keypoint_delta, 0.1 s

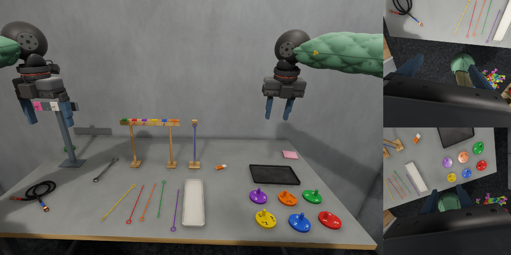R 277 231 602, 2 99 12, 99 0 -17, 45. L -402 218 523, 0 100 0, 99 0 -17, 110. Camera 649, 0 42 91, 100 0 0

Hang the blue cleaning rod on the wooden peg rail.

R459533508514494528493494533 L500500500500501501500501501
